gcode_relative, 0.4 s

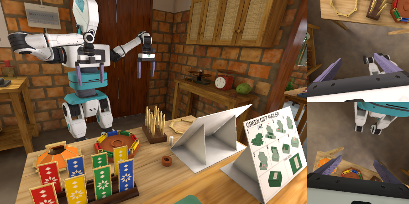R 355 -111 298, 0 0 -100, 0 100 0, 128. L 407 299 311, 0 0 -100, 0 -100 0, 128. Base. Camera 1287 -504 538, -65 67 -35, 70 71 6

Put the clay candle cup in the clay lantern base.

M100 (base) 0.0 0.0 12.3
